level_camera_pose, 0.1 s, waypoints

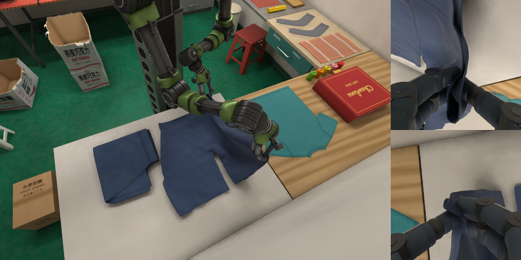R 299 642 267, 25 91 -33, -91 11 -40, 0, tips 0 -4 141, 12 8 144, -12 8 144. L 106 758 626, 26 63 -73, 76 33 56, 0, tips 0 6 146, 12 -3 147, -12 -6 148. Base. Camera 865, 4 87 50, 100 -5 0
R575661317525591467409511460000t500500500i500500500m500500500 L527690406526563427576533556000t500500500i500500500m500500500 B500500500

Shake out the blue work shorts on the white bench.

R575660317525591467409510460000t500518489i500482492m500484492 L527690407526563427576533556000t500469479i500524486m500527485 B491477500
